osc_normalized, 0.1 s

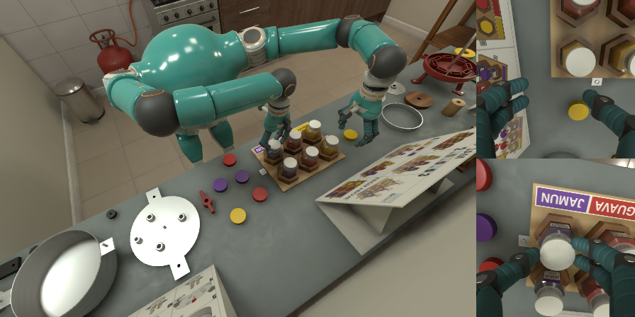R 410 119 895, 0 0 -100, -20 98 0, 35, tips 0 -26 145, 12 25 146, -12 27 146. L 530 327 934, 3 -1 -100, -100 5 -3, 61, tips 0 40 145, 12 -38 146, -12 -39 146. Base. Camera 767 -181 1464, -53 24 -82, 49 87 -6

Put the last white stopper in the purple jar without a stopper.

[0.000, 0.000, 0.000, 0.000, 0.000, 0.000, 0.38, 0.000, 0.000, 0.000, 0.000, 0.000, 0.000, 0.000, 0.000, 0.000, 0.000, 0.000, 0.000, 0.000, 0.000, 0.000, 0.02, 0.000, 0.000, 0.000, 0.000, 0.000, 0.000, 0.000, 0.000, 0.000, 0.000, 0.000, 0.000]
